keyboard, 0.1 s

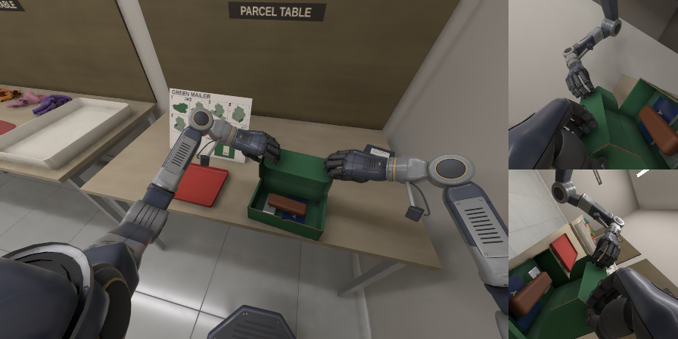R 246 415 368, -25 83 49, -91 -37 17, 5, tips 15 42 121, 20 56 123, 4 69 125, -12 82 122, -28 85 109. L 41 416 438, 50 83 24, -83 37 42, 45, tips 14 -17 125, 21 -76 126, 4 -77 126, -13 -78 122, -28 -81 110. Base. Head 11 46. Camera 1450, 0 72 69, 100 0 0

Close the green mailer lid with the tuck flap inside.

R> a2 s1 e1 j1 z17 thumb -1 -16 3 index 1 10 1 middle 0 6 1 little 0 -1 0 L> d1 r1 s2 k1 q1 l1 z15 thumb 0 2 0
